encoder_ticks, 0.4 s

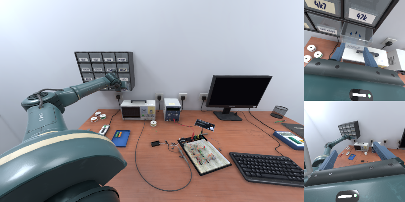R joints 78 36 -15 125 -79 67 19, 318 -62 591, 25 97 -7, 97 -25 -1, 110. L joints 61 97 -56 80 -123 47 43, 446 764 313, 60 60 -53, 71 -70 0, 55. Torso joints 351. Camera 93 67 561, 62 65 -43, 72 -69 0
2940,2460,1880,3470,1147,2812,2265,110,2742,3146,1407,2958,647,2579,2534,55,351

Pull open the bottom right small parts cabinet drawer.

2940,2460,1880,3470,1148,2812,2265,110,2770,3260,1336,3133,629,2589,2645,48,351
